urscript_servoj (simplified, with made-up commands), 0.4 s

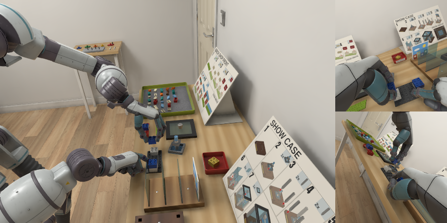R joints 26 37 -32 120 31 -49 -1, 580 -87 -1, 26 11 -96, 69 67 26, 0, tips 45 95 117, 40 137 149, 7 50 80. L joints 60 42 -62 122 17 -77 82, 633 50 88, 11 -24 -96, -99 -14 -8, 25, tips 21 -34 153, 29 -79 155, 6 -81 154. Torso joints 503. Camera 810 -729 690, -11 85 -52, 99 8 -8
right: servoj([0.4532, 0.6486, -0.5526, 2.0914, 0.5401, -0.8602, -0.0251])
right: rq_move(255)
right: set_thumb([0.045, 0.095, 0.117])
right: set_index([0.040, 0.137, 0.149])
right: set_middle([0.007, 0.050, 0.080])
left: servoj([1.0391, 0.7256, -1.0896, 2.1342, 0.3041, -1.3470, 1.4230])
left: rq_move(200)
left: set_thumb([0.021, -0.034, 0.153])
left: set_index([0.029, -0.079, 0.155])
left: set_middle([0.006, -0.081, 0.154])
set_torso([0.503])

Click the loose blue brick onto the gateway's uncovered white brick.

right: servoj([0.4788, 0.6378, -0.5751, 2.0719, 0.5252, -0.9288, -0.0247])
right: set_thumb([0.045, 0.096, 0.117])
right: set_index([0.041, 0.121, 0.154])
left: servoj([1.0115, 0.7046, -1.1009, 2.0937, 0.2589, -1.3053, 1.4268])
left: rq_move(233)
left: set_thumb([0.025, -0.065, 0.142])
left: set_index([0.029, -0.056, 0.146])
left: set_middle([0.007, -0.070, 0.150])
set_torso([0.502])
